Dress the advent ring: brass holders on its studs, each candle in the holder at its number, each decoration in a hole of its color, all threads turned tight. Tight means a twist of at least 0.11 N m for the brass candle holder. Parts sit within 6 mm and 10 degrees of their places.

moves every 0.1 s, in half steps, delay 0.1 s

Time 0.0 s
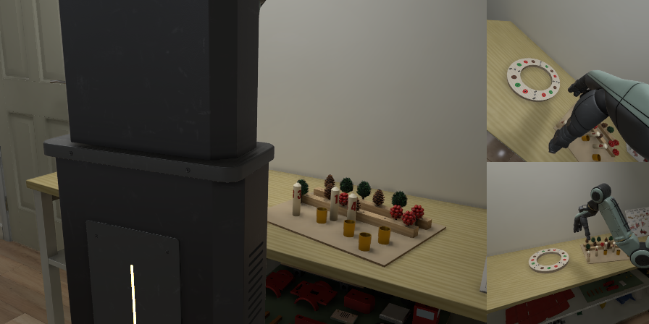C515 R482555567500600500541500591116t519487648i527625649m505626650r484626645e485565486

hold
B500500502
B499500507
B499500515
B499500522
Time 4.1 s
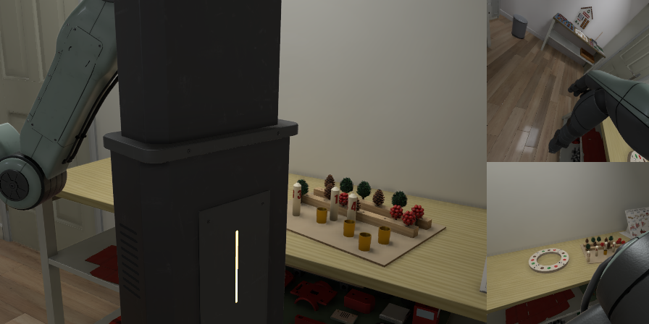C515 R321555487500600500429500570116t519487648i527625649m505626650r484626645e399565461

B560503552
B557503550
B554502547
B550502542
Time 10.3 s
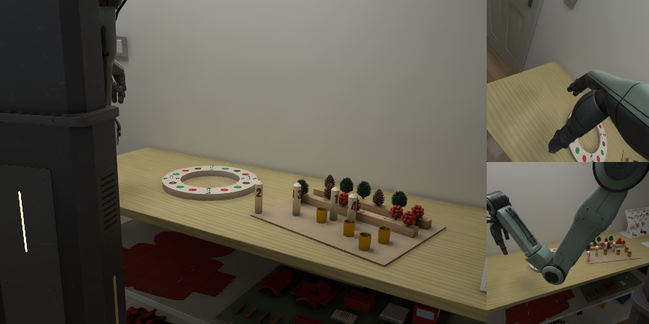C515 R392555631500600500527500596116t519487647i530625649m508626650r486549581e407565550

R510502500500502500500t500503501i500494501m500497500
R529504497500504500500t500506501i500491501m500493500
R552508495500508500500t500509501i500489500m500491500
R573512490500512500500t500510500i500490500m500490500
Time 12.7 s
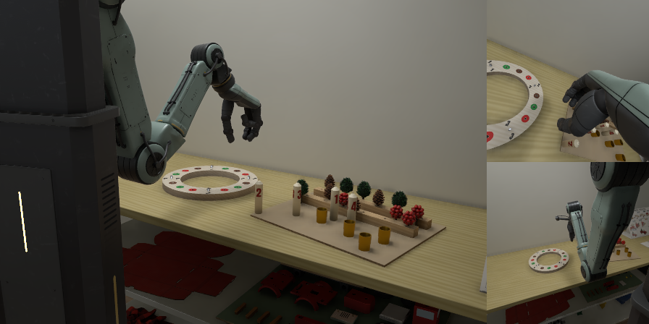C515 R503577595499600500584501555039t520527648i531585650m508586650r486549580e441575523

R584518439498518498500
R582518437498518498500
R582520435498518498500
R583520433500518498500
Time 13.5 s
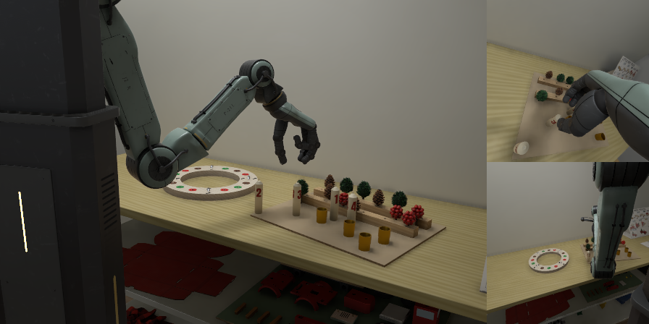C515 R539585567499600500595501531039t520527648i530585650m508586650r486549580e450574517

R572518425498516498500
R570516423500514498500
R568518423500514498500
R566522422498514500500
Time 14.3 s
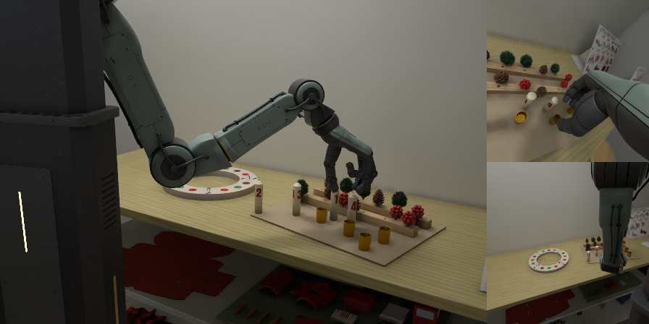C515 R567596536499600500599501512039t520527648i530585650m508586650r486549580e460572511

R503560496
R500554502
R499538504500500498500
R500518502
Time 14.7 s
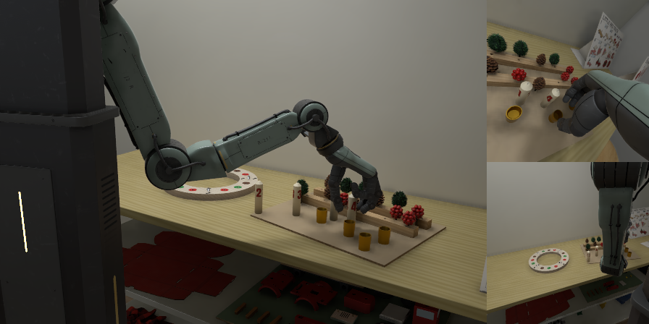C515 R568607534499600500599501511040t520527648i530585650m508586650r486549580e457573510

hold
hold
R498508500
R496518499
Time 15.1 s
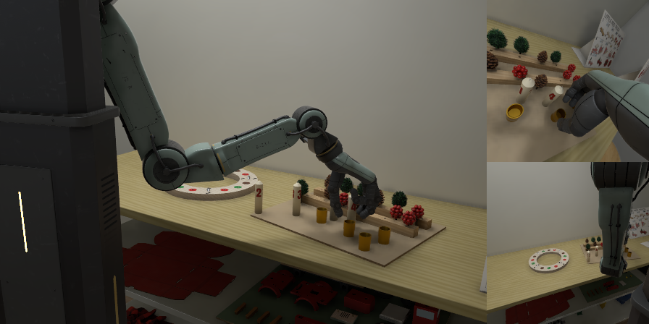C515 R568609534500600500599500511040t520527648i531585650m508586650r486549580e457573510

R496526499
R498526500
R500522500
R500518500t500501500i500499500m500499500
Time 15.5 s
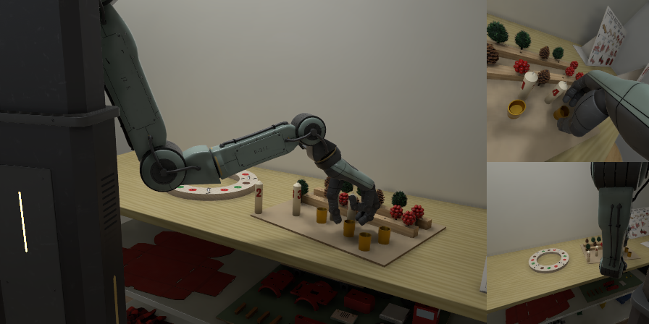C515 R568614534500600500599500511040t520527648i530585650m508586650r486549580e455574510

R500512500t500504500i500496500m500495500
R500506500
R500502500t500503500i500496500m500495500
Rt500503500i500496500m500495500
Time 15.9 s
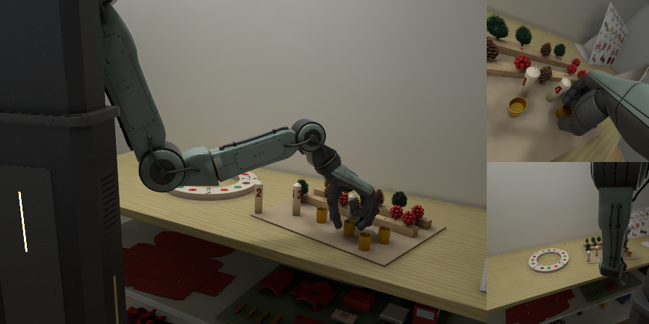C515 R568616534500600500599500511032t520531648i530581650m508581650r486549580e455574510

Ri500496500
R498500500t500503500i500496500m500495500
Rt500503500i500496500m500495500
R500502500t500503500i500496500m500495500
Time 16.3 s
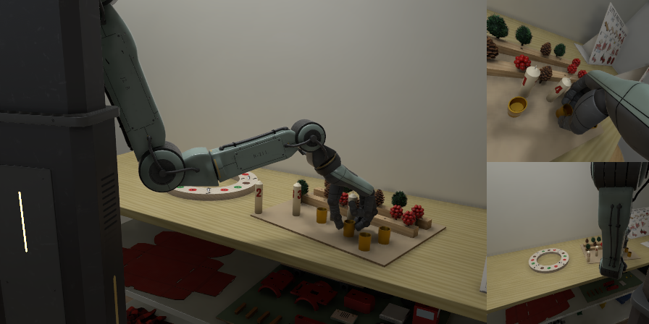C515 R567617534500600500599500511025t520533648i531577650m508576650r486549580e455574510

Rt500501500i500499500m500499500
Rt500507498i500498499m500498498r500500498
Rt501514496i499496498m500495497r500500496
Rt501515496i499494498m500494497
R500496500m500493498r500500496
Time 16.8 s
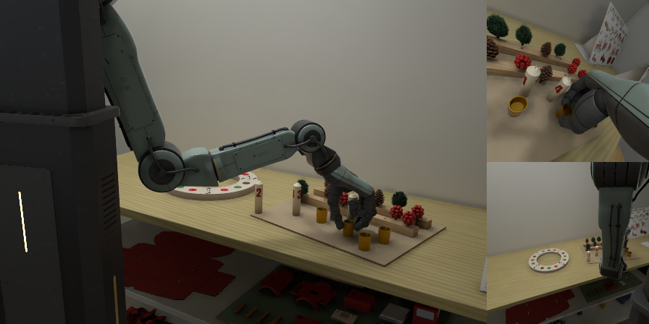C515 R567617534500600500599500511021t520535648i531575649m508574649r487549577e455574510

R500482500r500500497
R500464500r500500497
R500442500500500498500i499493498r500501497
R498424502501500494500
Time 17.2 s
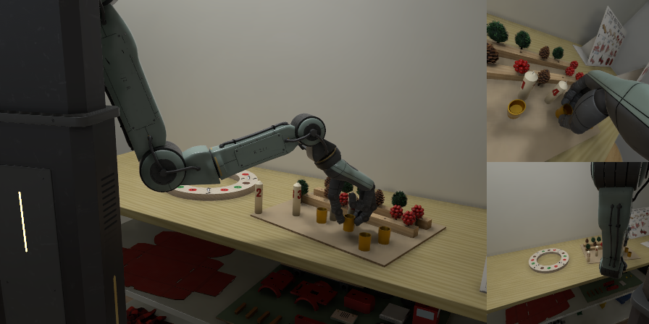C515 R567609534501600500599499511021t520535648i531575649m508574650r487549573e456574510

R493420503502498488500m499493497r500501497
R486426508503492484500
R472444520503484484500r500501497
R460460530500474488500
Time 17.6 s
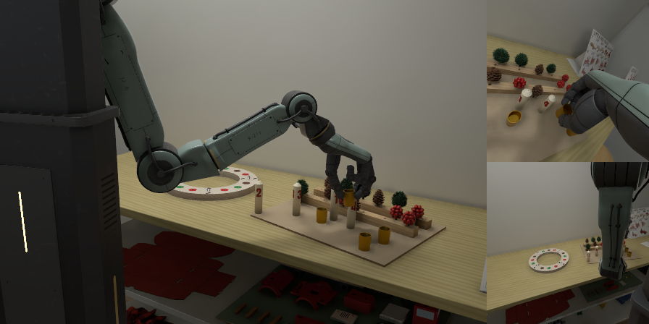C515 R565594536512599503598488517021t520535648i531575649m508574649r486550569e452575509

R451474536499468496500
R448482540498466500500r500501499
R448490542498464500500
R448492542498462500500
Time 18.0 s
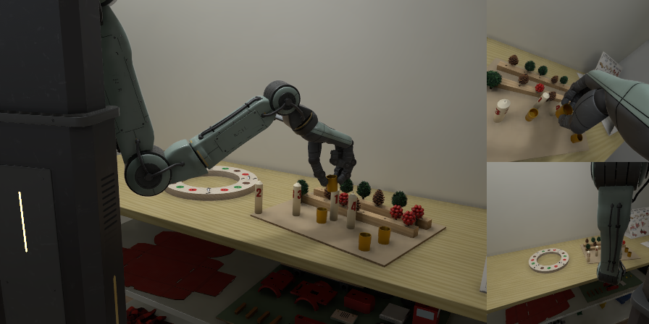C515 R554589545514599504590486541021t520535648i531575649m508574649r486551568e446576508

R448496542498462502500
R448496542498464502500
R450498540498464500500
R450498540498462500500
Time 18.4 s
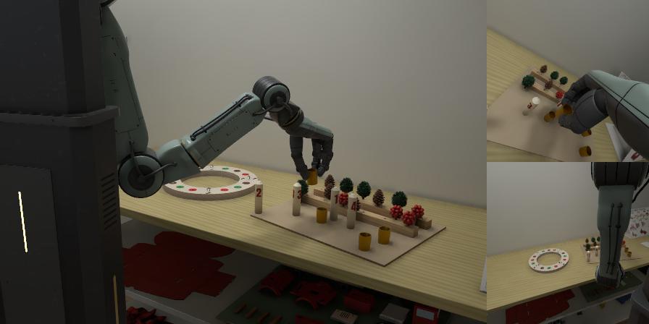C515 R542588554513599505575486564021t520535648i531575649m508574649r486552567e442577508

R450496540498462500500
R451498538498464500500
R451498538498464500500
R453498538498464500500
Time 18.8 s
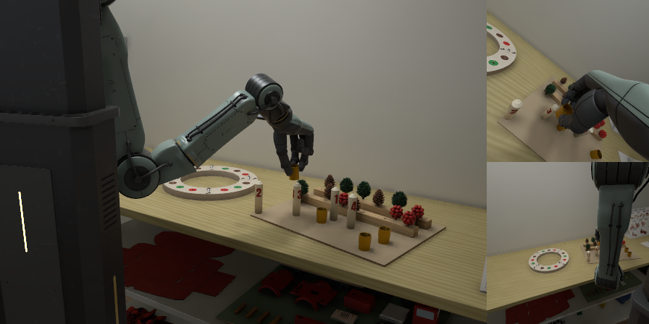C515 R531588562513599507554487583021t520535648i531575649m508574649r486552567e440577508

R453498538498464502500
R453498538498464502500
R453496538498462500500
R453496537498464500500
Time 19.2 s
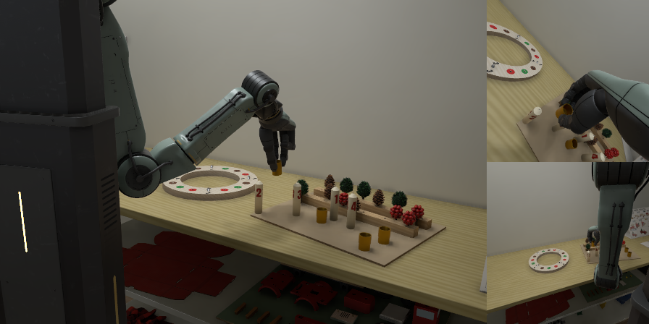C515 R520587571512599508529489595021t520535648i531575649m508574649r486552567e441577510

R453496537498464500500
R455496537498464500500
R455496537498464500500
R455498535498464500500
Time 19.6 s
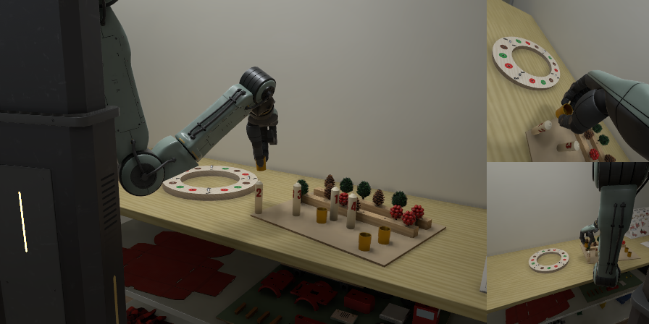C515 R510586579511599509502491600021t520535648i531575649m508574649r486552567e442577512

R455498535498464498500
R455496537498464498500
R455496537498464500500
R455500535500464500500
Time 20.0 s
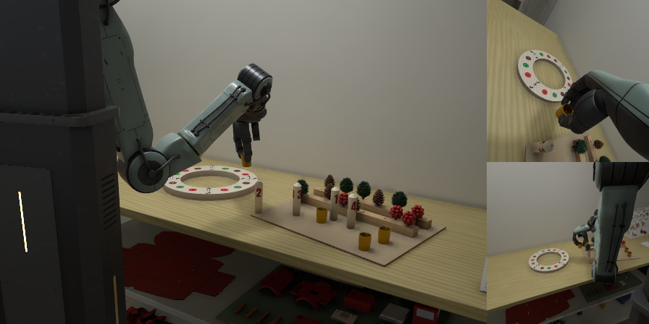C515 R500586586510599510475493596021t520535648i531575649m508574649r486552567e445576515

R455502535500464500500
R455502535498464500500
R457504537498464498500
R455508537498464498500
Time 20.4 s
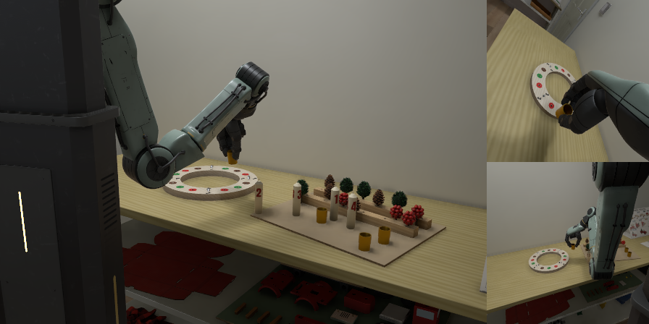C515 R489587595509599511446495584021t520535648i531575649m508574649r486552567e446575520

R455514535498464500500
R455518535498464500500
R455528535498464500500
R457538535494466501500
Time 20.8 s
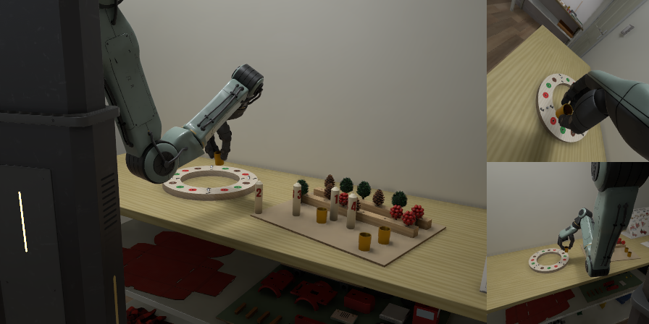C515 R480591602507599511427497568021t520535648i531575649m508574649r486552567e447574525

R466552531489474506500
R476560524484480509500
R487556514486488508500
R495544503493496505500
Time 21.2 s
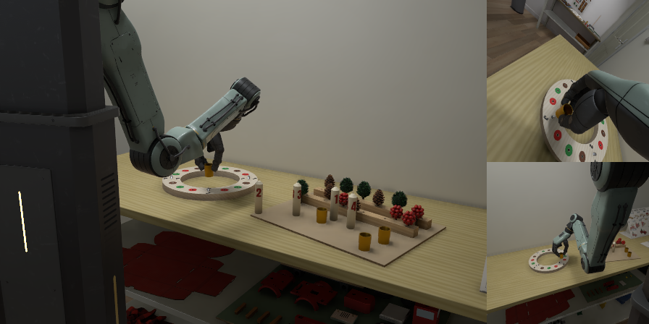C515 R474603607501600501417500556021t520535648i531575649m508574649r486552567e449572531

R500522500498500502500
R500506498
hold
R500500500
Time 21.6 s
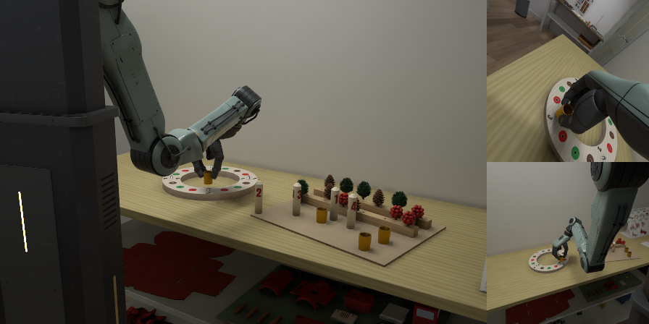C515 R474606607500600500417500556021t520535648i531575649m508574649r486552567e448572531

hold
R502504502
R502510502502500500500
R500512502
R500512500502500500500
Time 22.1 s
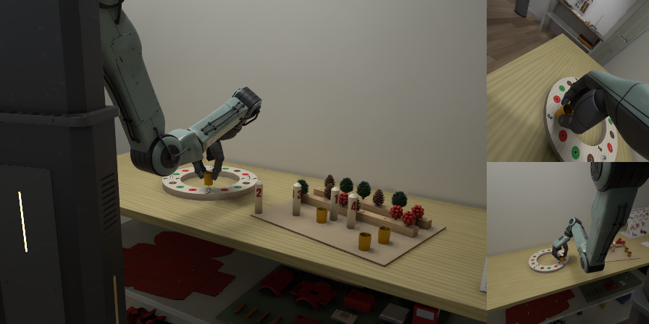C515 R474608607500600501417499556021t520535648i531575649m508574649r486552567e448572531

R500512500
R500514500
R500514500
R498512500
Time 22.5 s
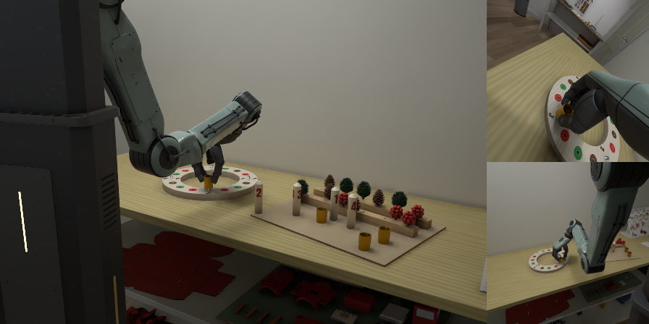C515 R474611607499600501417499556021t520535648i531575649m508574649r486552567e448572530

hold
R500502500
hold
hold
R500502500498514500500
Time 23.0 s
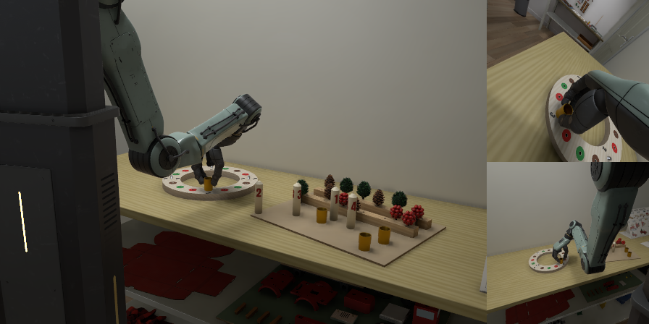C515 R474612607500600502417499556021t520535648i531575649m508574649r486552567e448572530

R500502500498532500500
R500502500498552500500
R500502500498568500500
R498502500500576500500
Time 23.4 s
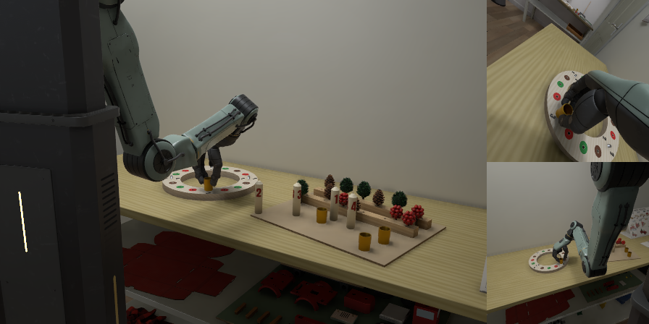C515 R474612607500600500437500577021t520535648i531575649m508574649r486552567e441575523

R498502500500578500500
R498502498500576500500
R498502500500576498500
R498502500500570498500
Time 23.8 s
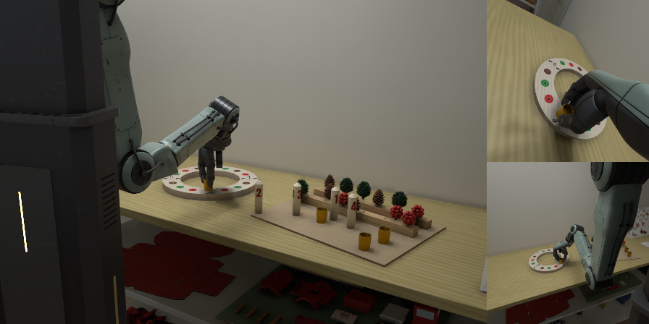C515 R474612607499600499489500599021t519535648i531575649m508574649r486552567e431578511

R498502500502566498500
R498502500502562498500
R496500499500560500500
R496502501500560500500
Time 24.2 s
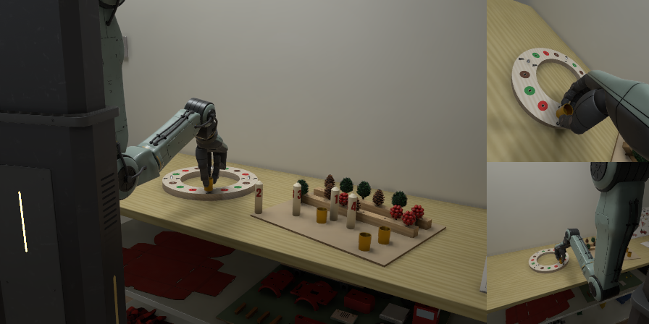C515 R474612607500600500537500593021t519535648i531575649m508574649r486552567e426579505

R498502502500562500500
R498500502500562500500
R498502502500562500500
R498502502500566500500
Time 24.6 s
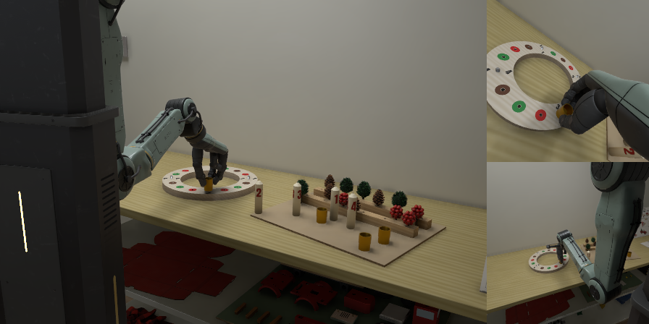C515 R474612607499600500574500567021t519535648i531575649m508574649r486552567e426579506

R498502502498568500500
R498502502498572500500
R497502504498576500500
R497502504498578500500
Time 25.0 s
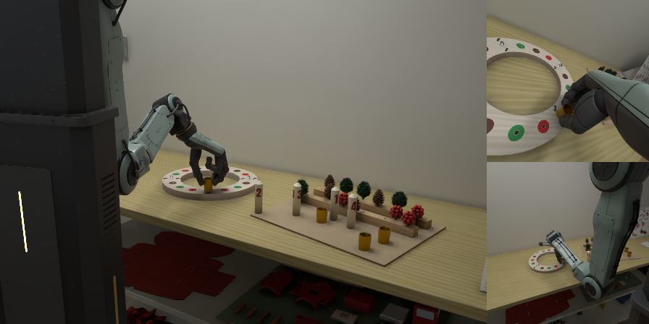C515 R473612607500600501598500520020t519535648i531575649m508574649r486552567e428578517

R497500504500576500500
R500500502500560500500
R500500502498542502500t502510498i499495499m500495499
R500500502498524502500t501504500i500498500m500498500
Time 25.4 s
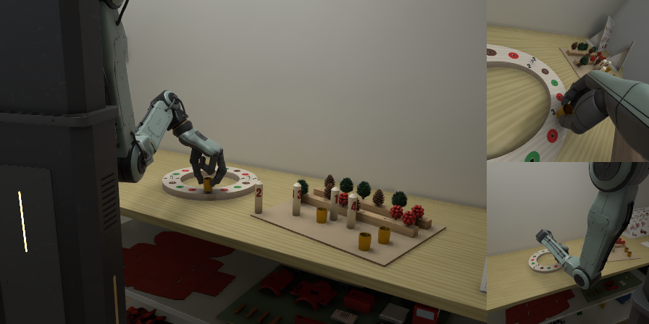C515 R473612607500600501596500472021t519535648i531575649m508574649r486552567e429575530

Rt500499500i500500499m500500499
R500502500500492500500i500501500m500500499
R500504500500476500500m500501500
R500502500500456500500t500499500i500501500m500501500
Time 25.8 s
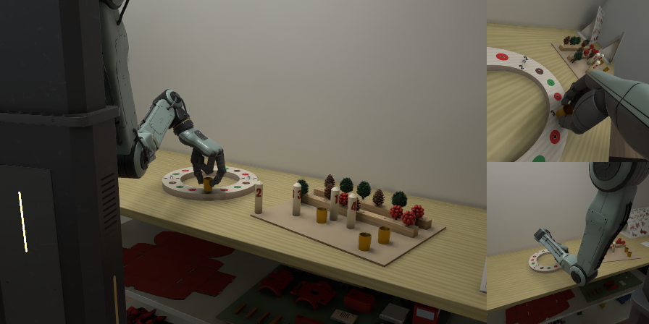C515 R473612607500600500595500470024t518533648i531576649m508576649r486552567e429575529

R500502500500440500500t500497500i500503500m500503500
R500500498502428500500m500503500
R500500498502422500500m500503500r500500501
R500500498502424500500i500502500m500503500r500498505
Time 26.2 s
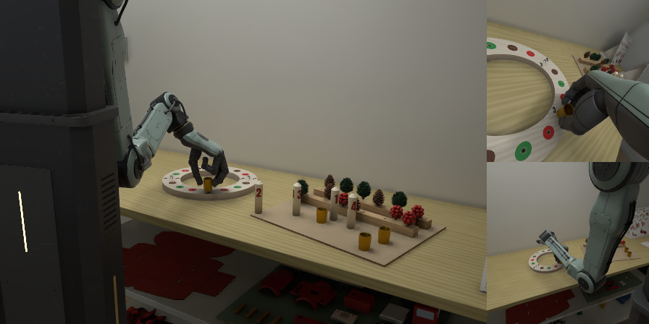C515 R473613607499600500598501517029t518531648i531579650m508579649r486552567e427578515

R500500500502428500500t501500500r500497508
R500500500502432498500i500502500r500497508
R500500498502436498500r500499506
R502498498502438500500r500500504
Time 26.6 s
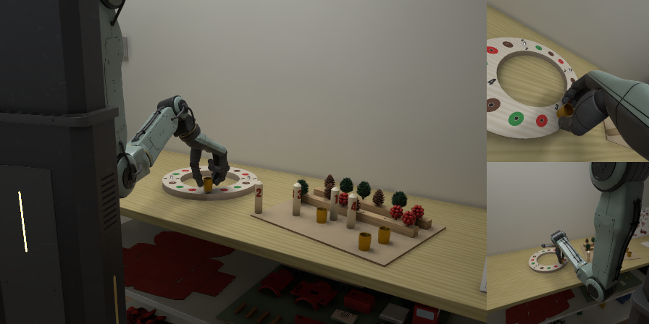C515 R473613607500600500575500566032t519531648i531581650m508581649r487548576e426579505

R502500500502440502500
R502500500500440500500
R502500500500440500500r500500501
R500500500500440500500
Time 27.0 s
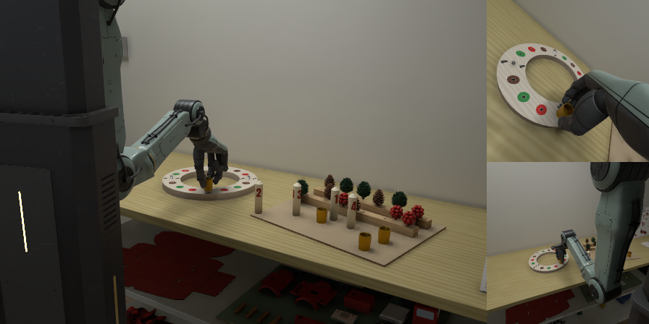C515 R474613607500600500538500592032t519531648i531582650m508581649r486548579e426579506

R500500500500438500500
R502500498500436500500
R502500500500432502500
R502500500500428502500
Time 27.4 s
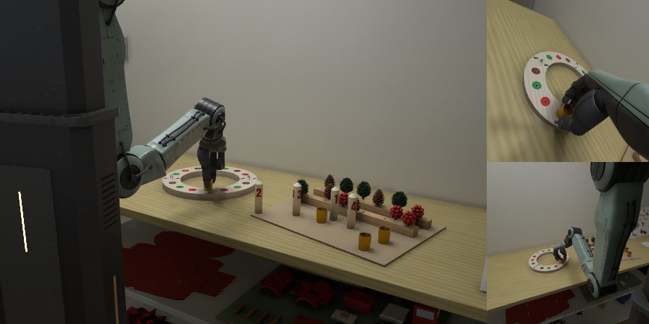C515 R474613607501600500491500600032t519531648i531582650m508581649r486548580e432578513

R502500500500424500500
R502500500500420500500t500502500i500498500m501498500
R500500500498420502500i500499500m500499500
R500500500498430502500t501506499i499497499m500498499r500500498
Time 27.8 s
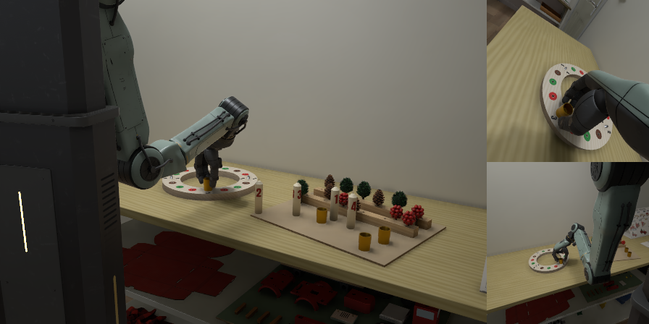C515 R474612607500600501437499578030t519532648i531581650m508580649r486548580e443575525

R500500500498450500500t500501500i500498500m500498500r501500500
R500500500498470500500t500502501i500497501m500496501r500500501
Rt500501501i500502501r500500501
Rt500503500m500496500
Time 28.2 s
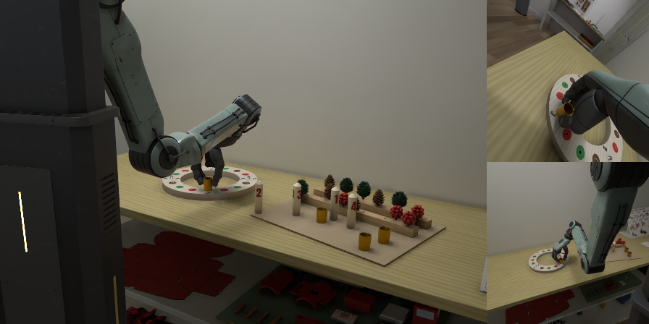C515 R474612607500600501415500553025t520534649i531579650m508577650r487548580e448572531

Rt500505500m500500499
Rt500503499i500496499m500498499
R500500500500508500500t501507498i500493499m500495498r500500497
R500500500500520500500t501507498r500500496
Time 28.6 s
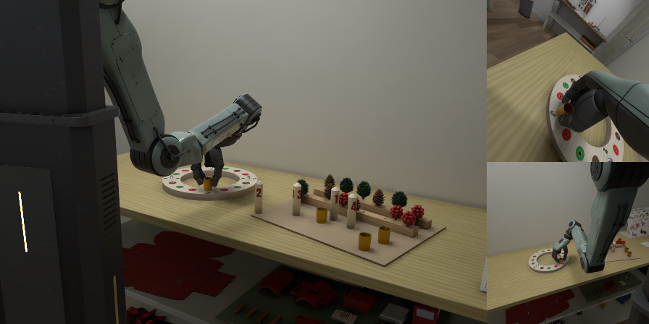C515 R474612607500600500416500554023t520536649i531579650m508577650r487548580e448572530

R500500500500540500500
R498500498500560500500t501508498i499496499r500500496
R498500498500572500500t501509498i499495499m500495499
R498500500500574500500t501511497m500495498r500500497
